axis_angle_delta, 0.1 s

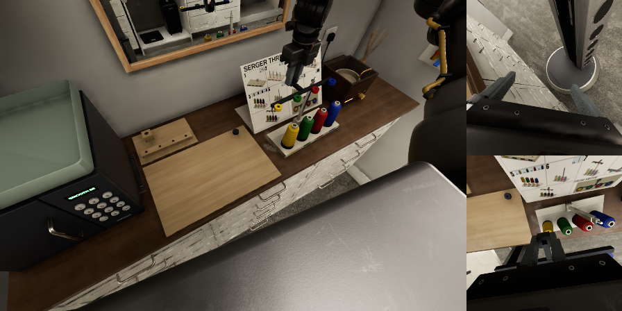R 573 -426 1205, 0 1 -100, 18 -98 -1, 23. L 123 201 910, -9 -66 -75, -57 65 -51, 110. Base. Head -22 57. Camera 115 -26 1622, 50 -20 -84, -37 -93 0

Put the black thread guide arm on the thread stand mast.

right position: 0.8 -5.6 0.8; rotation: -0.77 -0.30 -0.57 0.9; gripper: 0.1
left position: 0.0 0.0 0.0
base: 0.0 0.0 0.0
head: 0.1 0.0
